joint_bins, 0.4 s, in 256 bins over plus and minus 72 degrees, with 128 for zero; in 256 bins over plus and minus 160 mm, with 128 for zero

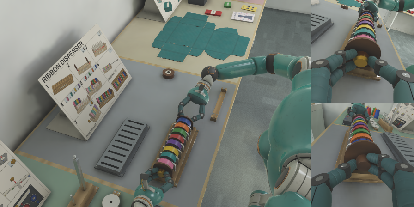R joints 40 62 -23 109 127 -47 2, 457 -107 834, 11 96 -27, 97 -4 25, 15, tips 0 -16 145, 12 15 146, -12 17 146. L joints 42 70 -24 100 141 -60 16, 458 174 835, 0 -95 -30, -98 -7 21, 18, tips 0 18 144, 12 -17 146, -12 -18 146. Torso joints 382. Base. Camera 236 762 1750, 28 -68 -68, -93 -37 -1

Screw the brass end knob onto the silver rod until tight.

149 128 110 108 148 105 186 0 128 128 128 128 128 128 128 128 128 106 115 151 140 114 140 73 5 128 127 127 128 130 126 128 129 127 128 128 128 128
